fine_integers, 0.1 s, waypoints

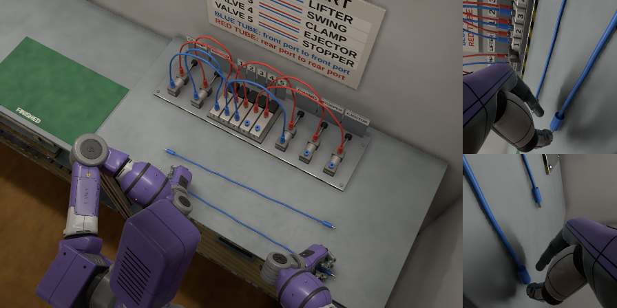R 461 -340 31, 2 -69 -73, 100 -1 3, 10, tips 15 29 125, 15 65 126, 6 43 74, -10 40 66. L 467 226 33, 3 69 -73, -100 1 -3, 11, tips 14 -28 124, 15 -65 125, 6 -43 74, -10 -41 66. Base. Camera 64 -297 1482, 36 25 -90, 52 -86 -3
46148,-33972,3133,17867,17515,-6743,1042,1483,2855,12455,1513,6489,12556,629,4305,7357,-1019,4010,6603,46724,22617,3305,-17698,17676,6690,1070,1439,-2822,12414,1505,-6490,12540,590,-4293,7382,-999,-4058,6603,0,0,0

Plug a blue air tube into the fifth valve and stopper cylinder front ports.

46219,-33868,670,17789,17269,-6615,1062,1405,2891,12467,1461,6520,12537,621,4320,7333,-1017,4008,6550,46846,22483,946,-17610,17420,6577,1165,1413,-2789,12414,1451,-6537,12533,572,-4313,7360,-997,-4058,6613,-35,-17,2
